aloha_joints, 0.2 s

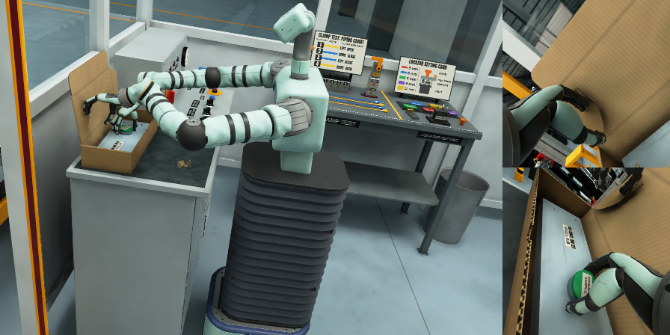R joints 73 31 -57 65 89 -64 17, 628 -45 947, 0 0 -100, 71 70 0, 60, tips 13 5 105, 18 77 106, 3 77 105. L joints 75 45 -58 88 48 -75 86, 675 138 1066, 42 -1 -91, -91 1 -42, 52, tips 13 -7 105, 18 -72 105, 3 -72 105. Torso joints 274. Base. Camera 211 1509 1676, -4 -89 -46, -99 -3 15
[1.306, 0.792, -1.010, 1.540, 0.832, -1.302, 1.508, 0.65, 0.013, -0.007, 0.105, 0.018, -0.072, 0.105, 0.003, -0.072, 0.105, 1.283, 0.544, -0.999, 1.134, 1.552, -1.122, 0.298, 0.74, 0.013, 0.005, 0.105, 0.018, 0.077, 0.106, 0.003, 0.077, 0.105, 0.274, 0.000, 0.000, 0.000]

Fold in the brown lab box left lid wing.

[1.309, 0.795, -1.015, 1.618, 0.887, -1.381, 1.548, 0.66, 0.013, -0.007, 0.105, 0.017, -0.072, 0.105, 0.004, -0.074, 0.105, 1.279, 0.545, -1.000, 1.136, 1.546, -1.119, 0.302, 0.80, 0.013, 0.002, 0.105, 0.018, 0.078, 0.106, 0.003, 0.078, 0.106, 0.274, 0.000, 0.000, 0.000]
